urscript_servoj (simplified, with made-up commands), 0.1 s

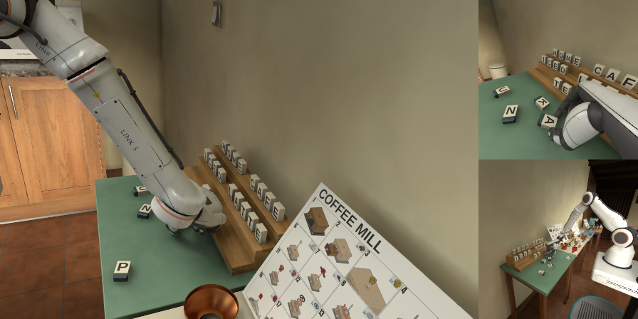R joints 21 45 103 -95 -59 97, 603 -2 23, -21 42 -89, 86 50 4, 12, tips 22 43 177, 22 91 178, 8 62 105, -14 57 94, -30 56 84. Torso joints 518. Base. Camera 424 -747 620, 36 81 -46, 93 -36 8
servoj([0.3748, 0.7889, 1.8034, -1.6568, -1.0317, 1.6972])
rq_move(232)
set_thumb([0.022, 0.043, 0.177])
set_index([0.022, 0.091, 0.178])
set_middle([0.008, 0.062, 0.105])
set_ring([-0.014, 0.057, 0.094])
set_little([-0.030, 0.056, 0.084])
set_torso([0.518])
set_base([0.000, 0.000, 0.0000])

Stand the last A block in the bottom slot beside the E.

servoj([0.3743, 0.7802, 1.8086, -1.6523, -1.0314, 1.6790])
rq_move(255)
set_thumb([0.023, 0.053, 0.174])
set_index([0.023, 0.083, 0.176])
set_middle([0.008, 0.061, 0.101])
set_ring([-0.014, 0.057, 0.090])
set_little([-0.029, 0.056, 0.081])
set_base([0.000, 0.000, 0.0002])
